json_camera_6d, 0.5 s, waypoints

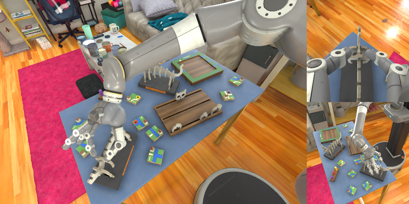R -171 168 484, -21 98 5, -96 -22 20, 28, tips 0 -25 176, 30 111 168, 0 26 178, -30 109 168. Camera 638, -4 -63 -77
{"arm": {"position": [-0.171, 0.168, 0.484], "rotation": [-0.204, 0.007, -0.979, -0.956, -0.215, 0.197], "gripper": 0.028, "thumb": [0.000, -0.025, 0.176], "index": [0.030, 0.111, 0.168], "middle": [0.000, 0.026, 0.178], "ring": [-0.030, 0.109, 0.168]}}

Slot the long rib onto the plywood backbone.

{"arm": {"position": [-0.087, 0.110, 0.488], "rotation": [-0.020, 0.018, -1.000, -1.000, -0.011, 0.020], "gripper": 0.025, "thumb": [0.000, -0.025, 0.176], "index": [0.030, 0.121, 0.160], "middle": [0.000, 0.024, 0.178], "ring": [-0.030, 0.124, 0.158]}}
